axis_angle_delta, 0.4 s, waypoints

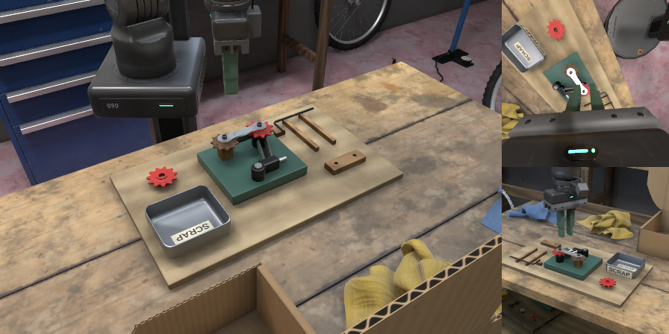R 464 233 150, 0 0 -100, -99 -12 0, 16. Camera 1066 269 491, -76 -1 -65, -1 100 0

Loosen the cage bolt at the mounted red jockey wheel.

position: -0.6 4.4 -1.9; rotation: 0.05 -0.02 -1.00 5.3
